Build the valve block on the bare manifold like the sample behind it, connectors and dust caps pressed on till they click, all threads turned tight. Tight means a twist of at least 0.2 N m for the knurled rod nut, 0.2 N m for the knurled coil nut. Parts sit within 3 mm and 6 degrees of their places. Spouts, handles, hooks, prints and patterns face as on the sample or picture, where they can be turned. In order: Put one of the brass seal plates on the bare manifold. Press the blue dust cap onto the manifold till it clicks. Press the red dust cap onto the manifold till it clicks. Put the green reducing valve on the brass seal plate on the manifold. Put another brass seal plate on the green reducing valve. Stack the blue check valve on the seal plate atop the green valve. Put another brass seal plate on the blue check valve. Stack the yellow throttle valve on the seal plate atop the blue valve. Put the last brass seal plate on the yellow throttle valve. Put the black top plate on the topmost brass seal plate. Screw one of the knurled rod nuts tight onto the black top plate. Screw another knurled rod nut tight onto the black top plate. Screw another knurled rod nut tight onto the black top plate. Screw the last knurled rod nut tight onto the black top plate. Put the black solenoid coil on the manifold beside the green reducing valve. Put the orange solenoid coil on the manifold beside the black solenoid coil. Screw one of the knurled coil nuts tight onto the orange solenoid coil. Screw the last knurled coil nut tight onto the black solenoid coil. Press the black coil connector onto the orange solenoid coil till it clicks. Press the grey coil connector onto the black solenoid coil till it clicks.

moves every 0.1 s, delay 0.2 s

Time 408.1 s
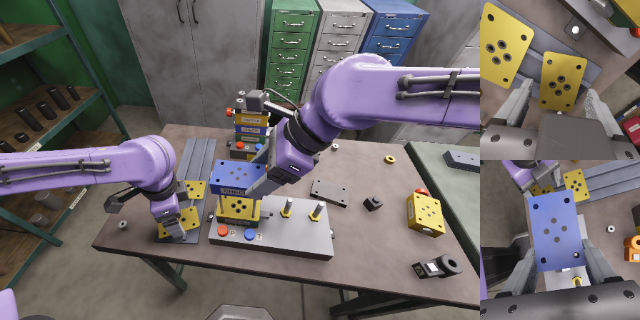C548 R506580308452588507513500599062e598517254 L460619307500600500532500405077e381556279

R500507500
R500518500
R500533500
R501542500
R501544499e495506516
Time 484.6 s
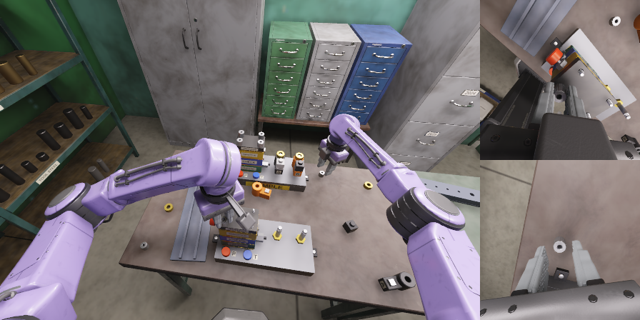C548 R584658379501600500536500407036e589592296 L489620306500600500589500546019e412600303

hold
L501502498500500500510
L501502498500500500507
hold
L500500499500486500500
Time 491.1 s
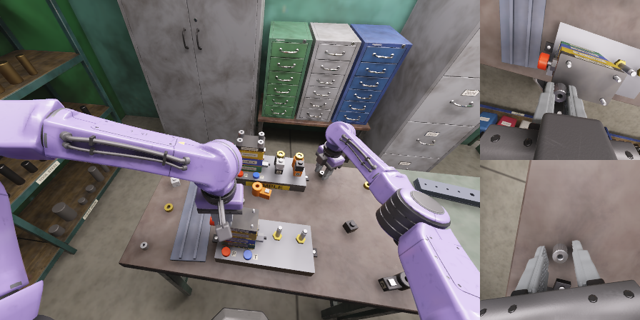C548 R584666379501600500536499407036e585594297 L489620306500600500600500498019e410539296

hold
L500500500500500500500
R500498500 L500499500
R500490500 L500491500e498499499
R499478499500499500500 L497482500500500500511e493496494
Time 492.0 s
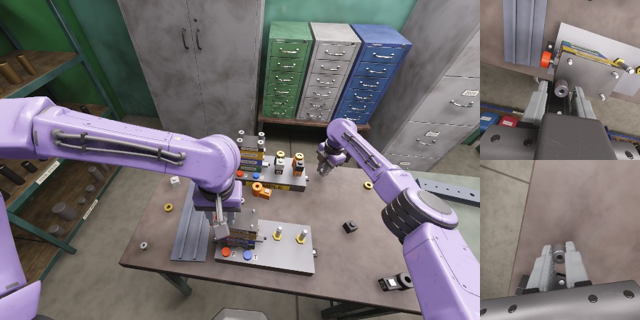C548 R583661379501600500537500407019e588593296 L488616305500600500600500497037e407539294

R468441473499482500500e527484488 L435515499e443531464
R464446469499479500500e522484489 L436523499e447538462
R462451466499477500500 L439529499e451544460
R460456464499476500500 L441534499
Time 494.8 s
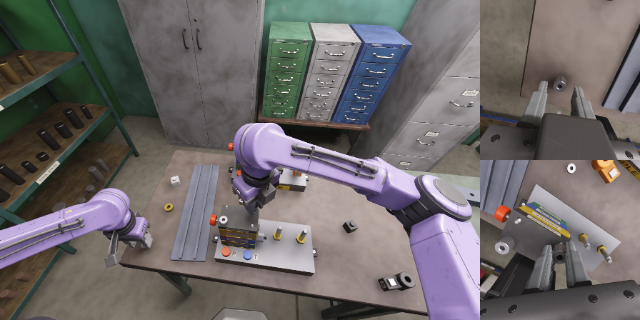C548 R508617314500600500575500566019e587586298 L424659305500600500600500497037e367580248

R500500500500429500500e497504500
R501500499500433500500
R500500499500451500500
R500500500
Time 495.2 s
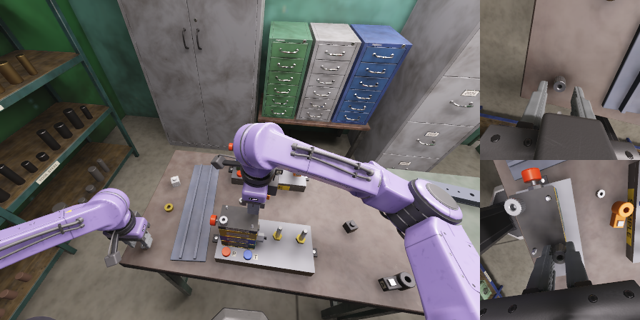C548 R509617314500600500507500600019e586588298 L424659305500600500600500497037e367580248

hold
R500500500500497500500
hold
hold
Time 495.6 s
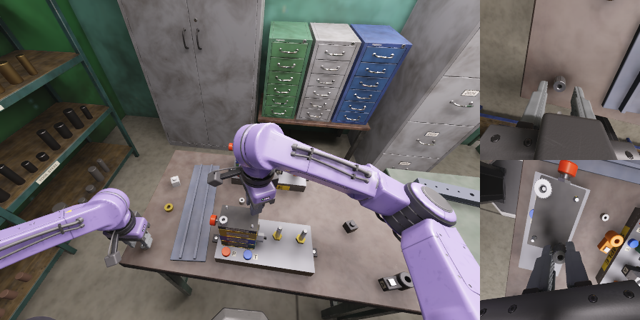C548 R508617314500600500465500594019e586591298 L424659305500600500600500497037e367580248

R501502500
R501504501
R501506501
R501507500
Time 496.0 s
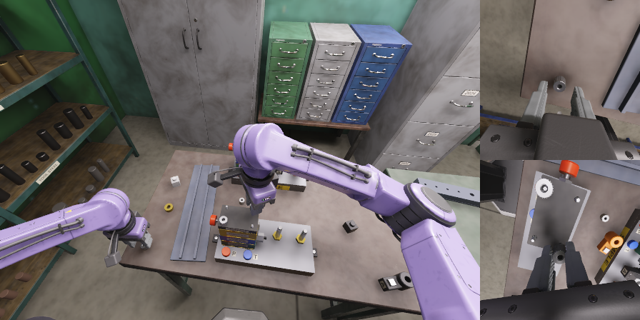C548 R508617314500600500465500593019e586591298 L424659305500600500600500497037e367580248

R501507500
R500507499500503500500
R500505500500522500500
R500503500500544500500
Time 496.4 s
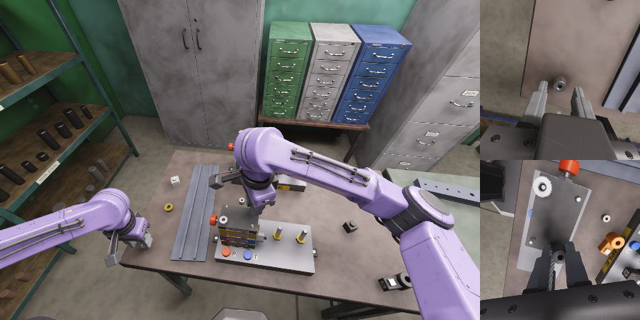C548 R509620314500600500465500594019e586593297 L424659305500600500600500497037e367580248

R500501500500561500500e508477502
R500501500500569500500
R500501500500572499500e506472502
R500501500500573499500
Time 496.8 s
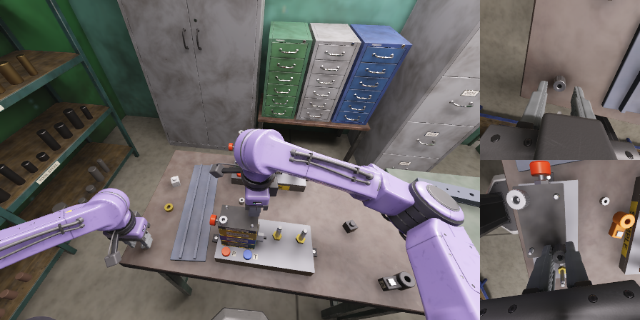C548 R509620314500600500511500599019e587589298 L424659305500600500600500497037e367580248

R500501499500572499500e507472500
R500501499500572500500
R500501499500572500500e503472499
R500501499500573500500
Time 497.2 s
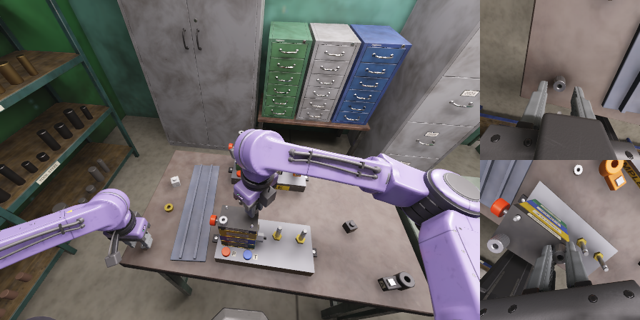C548 R508621314500600500579500561019e589580298 L424659305500600500600500497037e367580248

R500501500500573499500e501471498
R500501500500573499500
R500501500500572499500e499472497
R500501500500572500500
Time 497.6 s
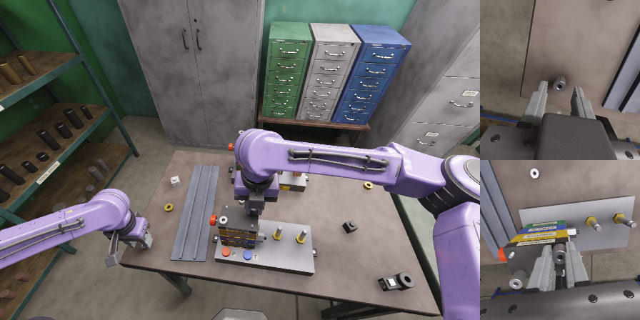C548 R509620314500600500599500484019e591570297 L424659305500600500600500497037e367580248

R500501500500572500500e496473496
R500501500500572499500
R500501500500573499500e495473495
R500501500500573499500
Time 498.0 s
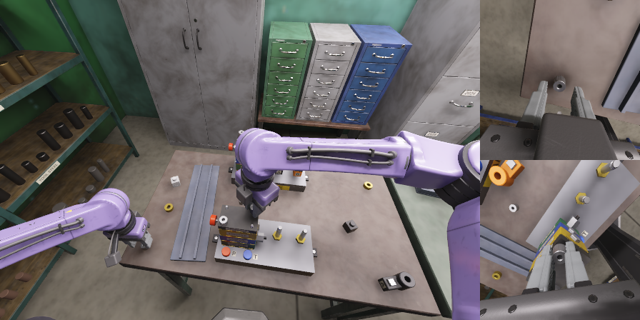C548 R508620314500600500556500417019e590561296 L424659305500600500600500497037e367580248

R500501500500573500500e493472493
R500501500500572500500
R500501500500572499500e491471491
R500501500500572499500
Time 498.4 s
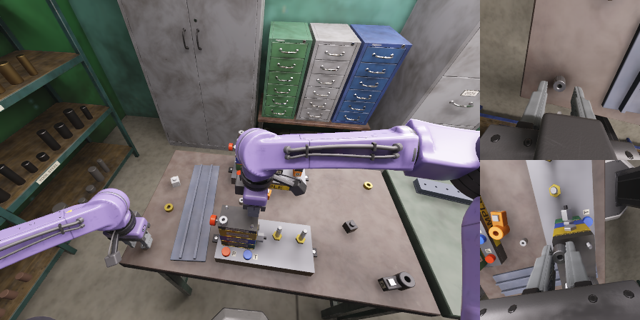C548 R508621314500600500478500402019e589551294 L424659305500600500600500497037e367580248

R500501500500573500500e488472490
R500501500500573499500
R500501500500573500500e485471487
R500501500500572499500
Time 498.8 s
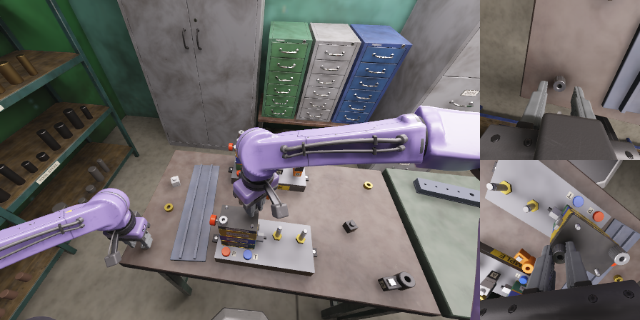C548 R508621314500600500414500448019e585542291 L424659305500600500600500497037e367580248

R500501500500572499500e481472485
R500501500500572499500
R501501500500572499500e477473483
R501501500500573499500
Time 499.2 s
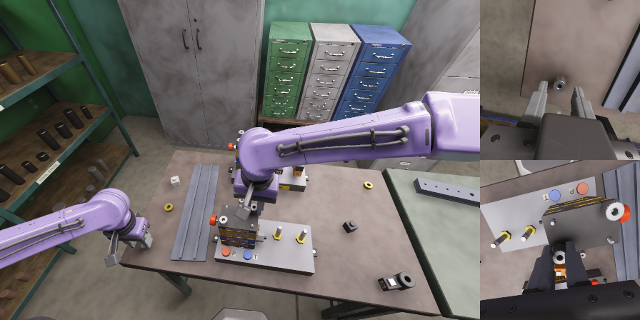C548 R509620314500600500404500527019e580532286 L424659305500600500600500497037e367580248

R501501500500573499500e473474480
R501501499500569499500e465472475
R501501500500550499500
hold
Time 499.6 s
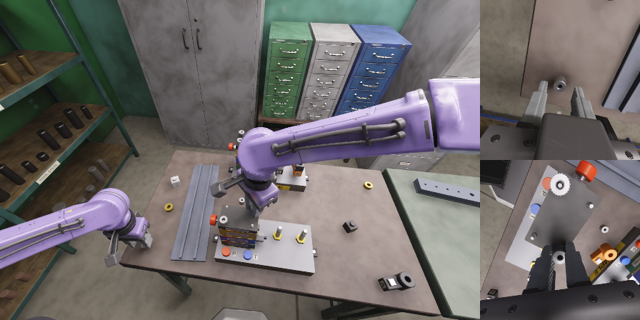C548 R509620314500600499453500588019e572523280 L424659305500600500600500497037e367580248

R501501500500511499500
hold
hold
hold
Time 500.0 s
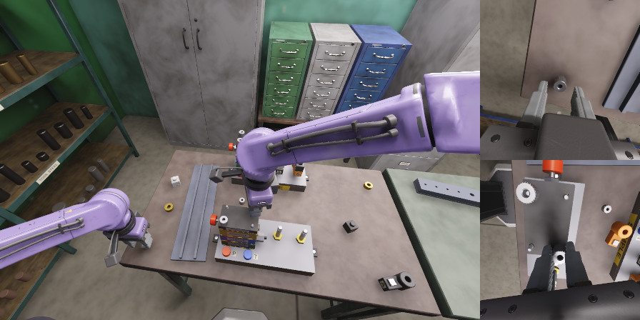C548 R509620314500600500486500599019e566518275 L424659305500600500600500497037e367580248

R501501500500499499510
R501501500500499499507
hold
hold
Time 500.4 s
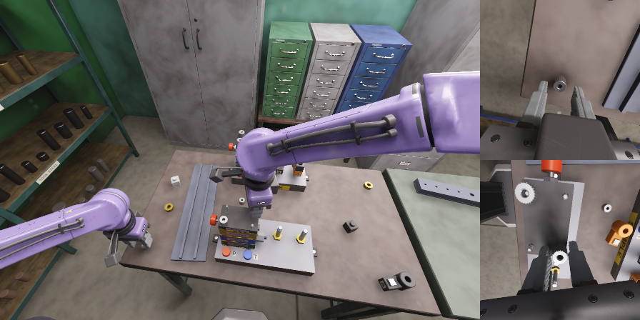C548 R509621314500600500486501599029e565517275 L424659305500600500600500497037e367580248

R499499499500487500500
R499499499500466500500
R500500500500446501500e523516516
R501500500500434501500
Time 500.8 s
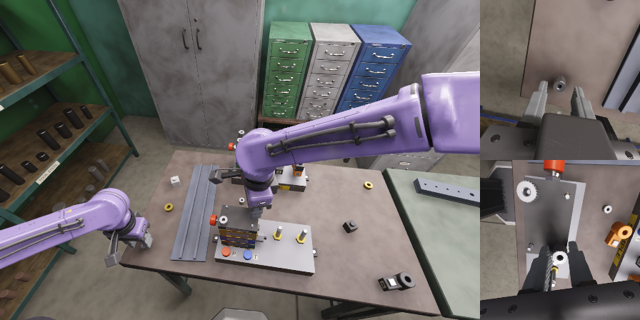C548 R509621314501600500479501598026e565518275 L424659305500600500600500497037e367580248

R501500501500429501500e530526522
R500500500500428500500
R500500500500428500500e526530521
R500500500500428500500
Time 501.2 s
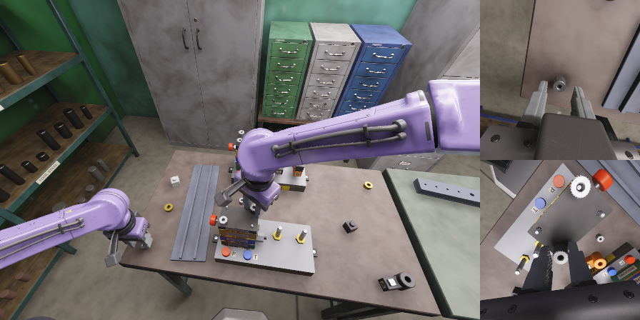C548 R509621314500600500420500560026e573523280 L424659305500600500600500497037e367580248

R500500501500428500500e522532518
R500500501500428500500
R500500500500428500500e517533515
R500500500500428500500
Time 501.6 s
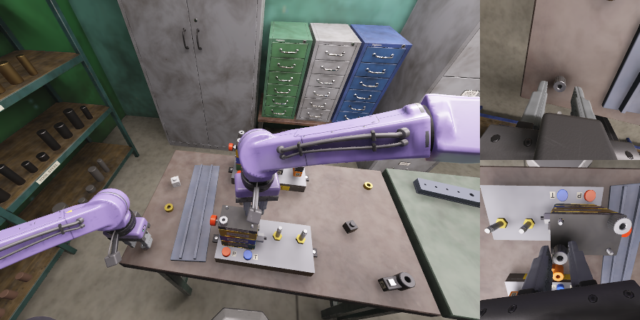C548 R509621314500600500401500483026e581533287 L424659305500600500600500497037e367580248

R501500500499428500500e513532512
R500500500500428500500
R500500500500428500500e510531510
R500500500500428500500
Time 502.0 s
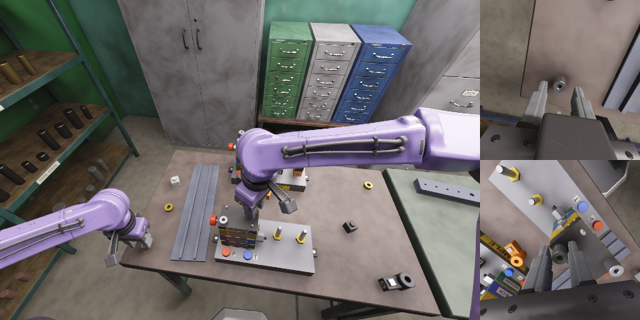C548 R509621314500600500444500417026e586543291 L424659305500600500600500497037e367580248

R500500500500428500500e507531509
R500500500500428500500
R500500500500427500500e505531507
R500500500500427500500
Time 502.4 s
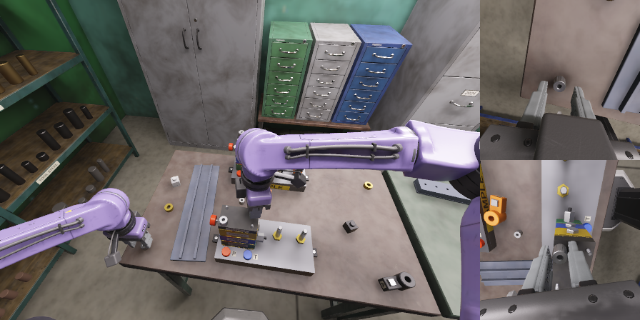C548 R509621314500600500522500402026e589552294 L424659305500600500600500497037e367580248

R501500500500428500500e503530505
R501500500500428500500
R500500500499428500500e502531504
R500500500500427500500
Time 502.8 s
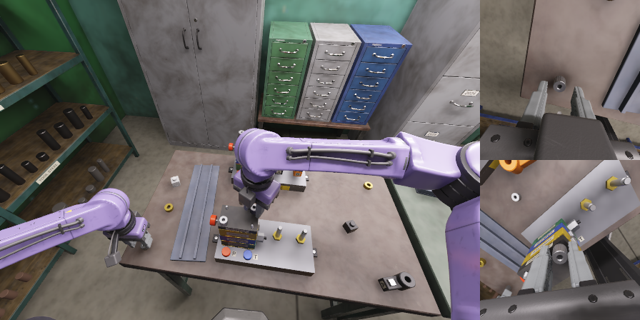C548 R509620314500600500586500449026e590562296 L424659305500600500600500497037e367580248

R500500500500427500500e499532503
R500501500500428500500
R500501500500428500500
R500500500500428500500e495529501
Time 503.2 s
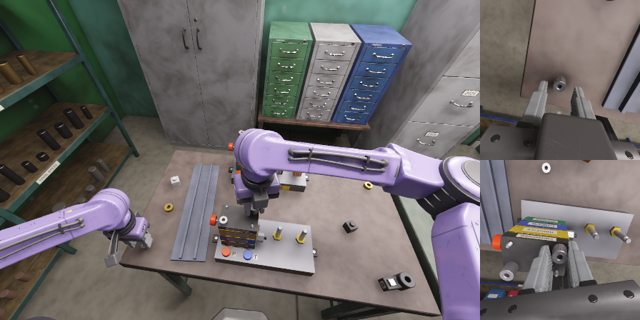C548 R509620314500600500596500528026e591571297 L424659305500600500600500497037e367580248

R500500500500428500500
R500500500499428500500e495532499
R500500500499427500500
R500500500499427500500
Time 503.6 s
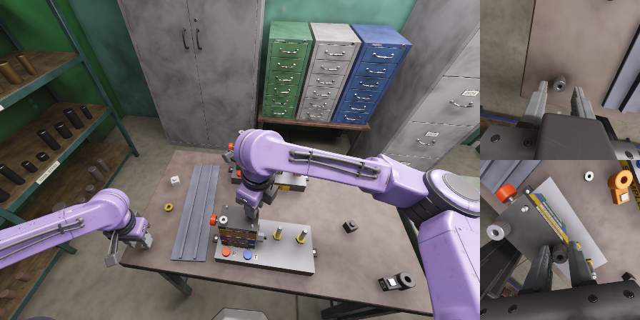C548 R509620314501600500547500589026e589580298 L424659305500600500600500497037e367580248

R500500500500440500500e493524498
R500500500500462500500
R500500499500482500500
R500500500
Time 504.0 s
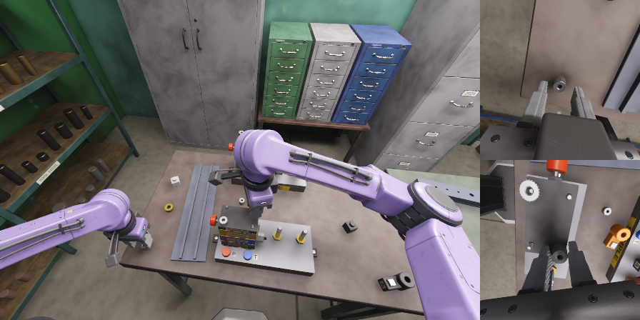C548 R509621314501600500474500596026e587590297 L424659305500600500600500497037e367580248

R500500500500498500474
hold
hold
hold
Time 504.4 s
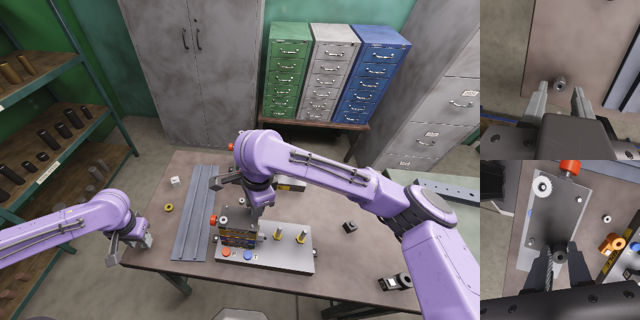C548 R509621314501600500464501593019e586592297 L424659305500600500600500497037e367580248

R500500500500512500500
R500500500500534500500
R500500500500554500500e506479502
R500500500501566500500
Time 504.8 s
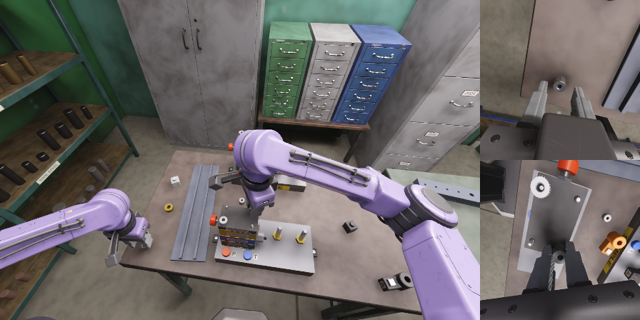C548 R509621314501600500470501595019e586591297 L424659305500600500600500497037e367580248

R500500500501570500500e507473501
R500500500501572500500
R500500500500572499500e506472500
R500500500500572499500
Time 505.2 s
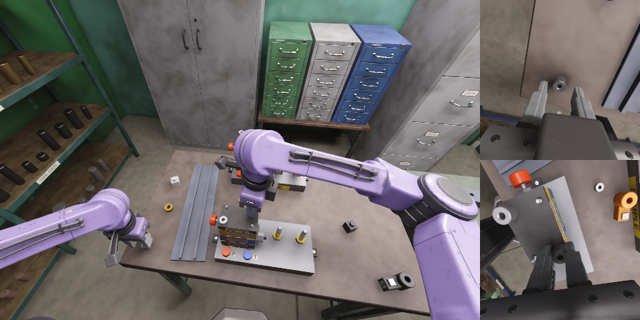C548 R508621314500600500540500592019e589584298 L424659305500600500600500497037e367580248

R500500500500572499500e503472499
R500500500500572499500
R500500500500572499500e500471498
R500500500500572499500
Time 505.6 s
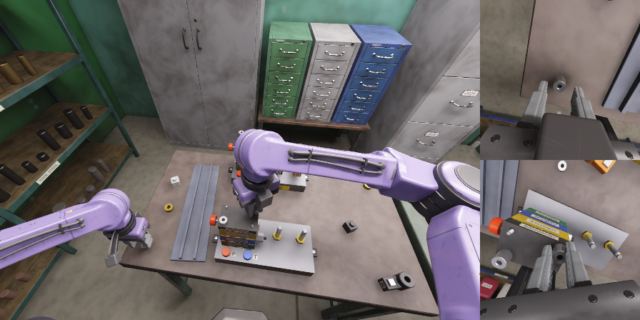C548 R508621314500600500594500535019e590574298 L424659305500600500600500497037e367580248

R500500500500572499500e499473497
R500500500500572499500
R500500500500572499500e498471495
R500500500500572499500
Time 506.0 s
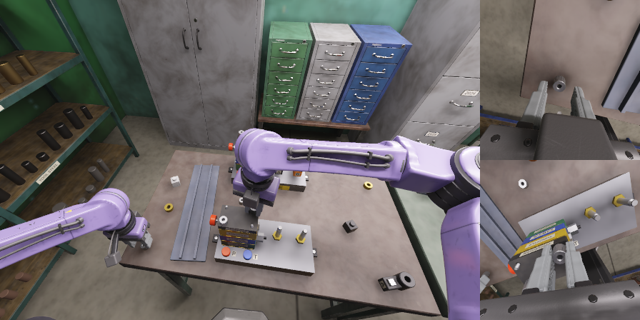C548 R508621314500600500590500456019e591565297 L424659305500600500600500497037e367580248

R500500500500572499500e495471494
R500500500500573499500
R500500500500573499500e493472493
R500500500500572499500
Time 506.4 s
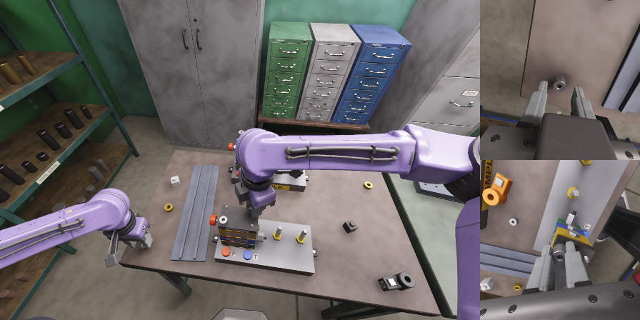C548 R508621314500600500530500405019e589555295 L424659305500600500600500497037e367580248

R500500500500572499500e491472491
R500500500500572499500
R500500500500572500500e488471489
R500500500500572500500
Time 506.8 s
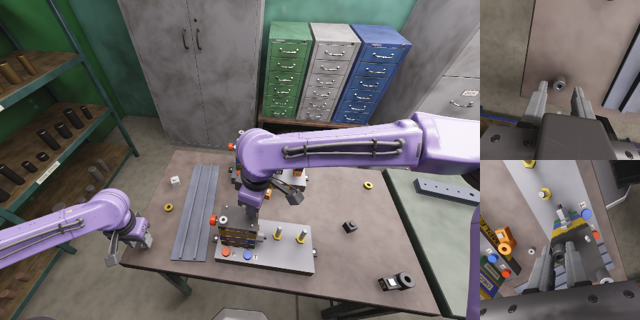C548 R508621314500600500452500412019e587546292 L424659305500600500600500497037e367580248

R500500500500572500500e485471487
R500500500500572499500
R500500500500572499500e481472485
R500500500500572499500
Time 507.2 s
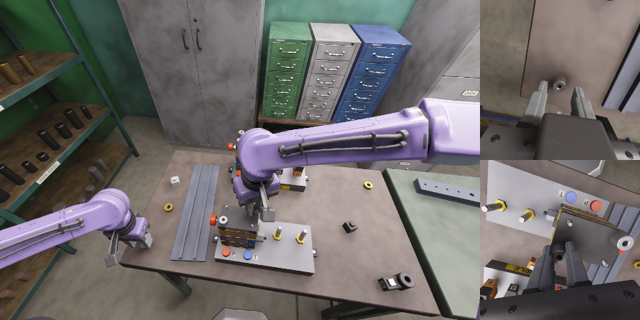C548 R508621314500600500403500474019e583536288 L424659305500600500600500497037e367580248

R500500500500572499500e477473482
R500500500501572499500
R500500500501572499500e472474480
R500500500501572499500
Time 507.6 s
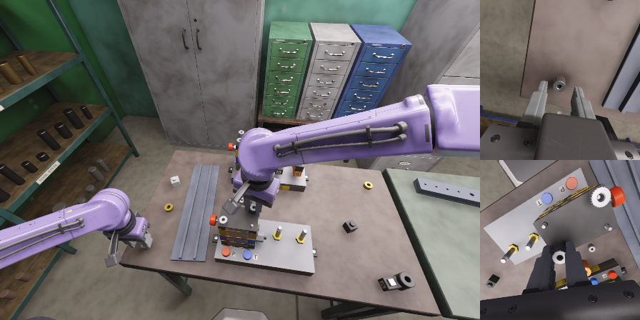C548 R508621314500600499415500552019e576527283 L424659305500600500600500497037e367580248

R500500500500560499500
R500500500500539499500e483489488
hold
hold
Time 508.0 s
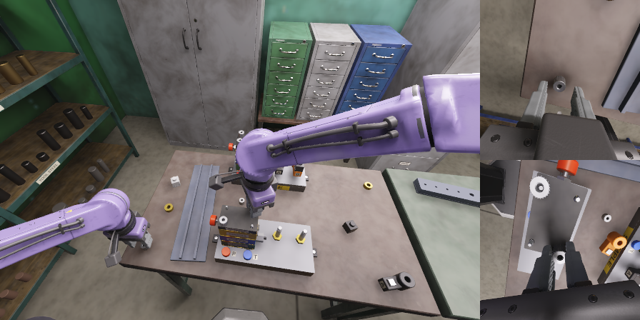C548 R509621314500600500473500596019e567519276 L424659305500600500600500497037e367580248

hold
hold
R500500500500500500510
R500500500500500500507
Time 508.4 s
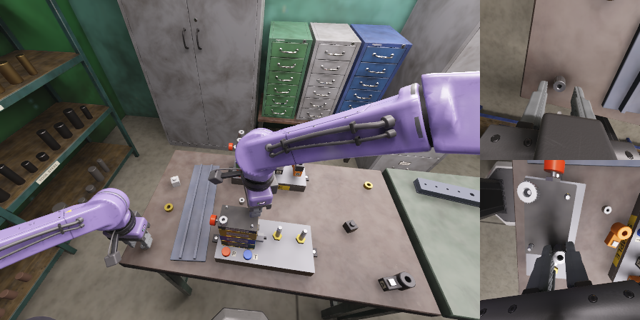C548 R509621314500600500483500599019e565518275 L424659305500600500600500497037e367580248

hold
hold
R501500500500496500500
R501500500500477500500
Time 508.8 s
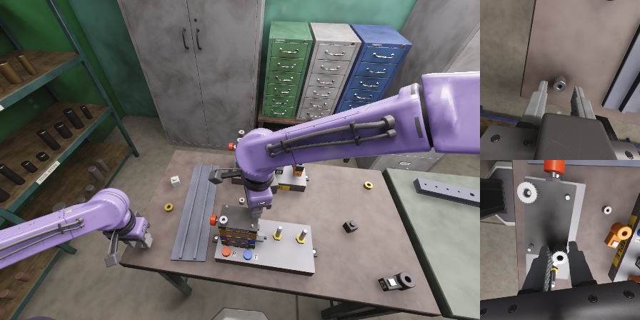C548 R509621314500600500483500599026e565518275 L424659305500600500600500497037e367580248

R500500499500456500500e520513514
R500500499500439500500
R500500500500432500500e529525521
R501500501500429500500
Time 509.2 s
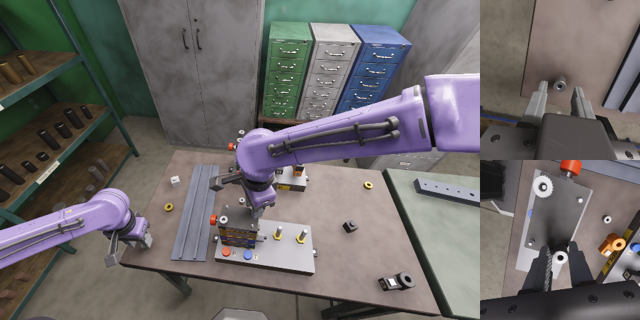C548 R509621314500600500456500590026e568519277 L424659305500600500600500497037e367580248

R500500501499428500500e526529520
R500500501500428500500
R500500500500428500500e522531518
R500500500500428500500
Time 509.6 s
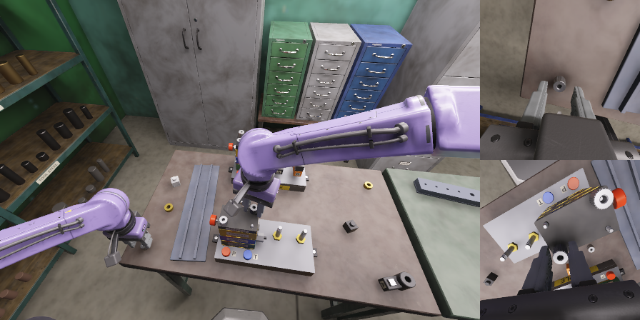C548 R509621314501600500405501531026e576527283 L424659305500600500600500497037e367580248

R501500500499428500500e518532516
R501500500499428500500
R500500500499429500500e514531513
R500500500500429500500
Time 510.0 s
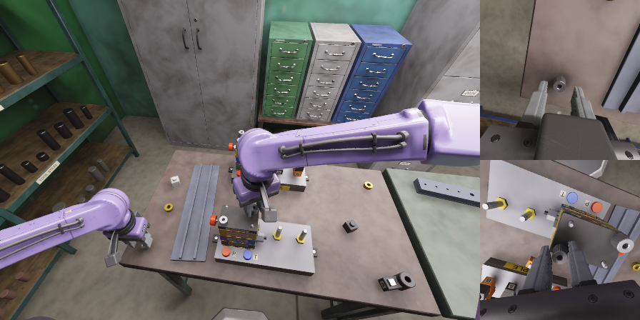C548 R509621314501600500412500452026e583537289 L424659305500600500600500497037e367580248

R500500500500428500500e511531510
R500500500500428500500
R500501500500428500500e508532509
R500500500500428501500
